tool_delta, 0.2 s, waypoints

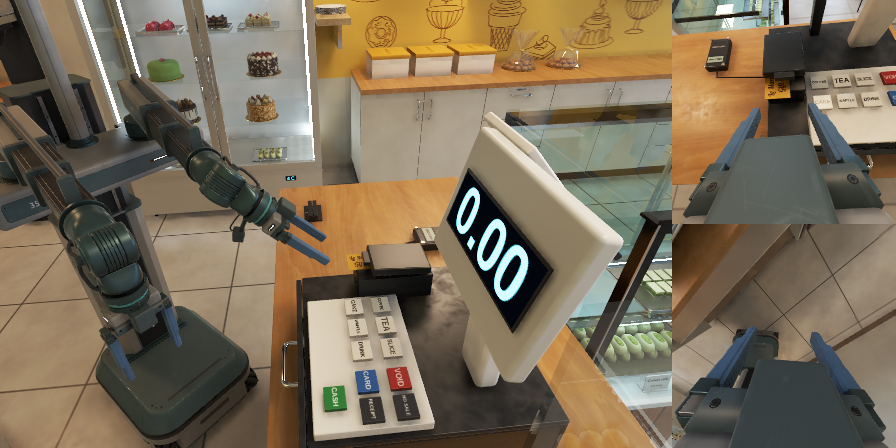R -341 590 477, 0 100 0, -64 0 -77, 80. L -44 514 687, 73 68 8, 11 -1 -99, 70. Camera 1654, -1 55 83, 100 3 0

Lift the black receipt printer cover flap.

L510502527499493500486
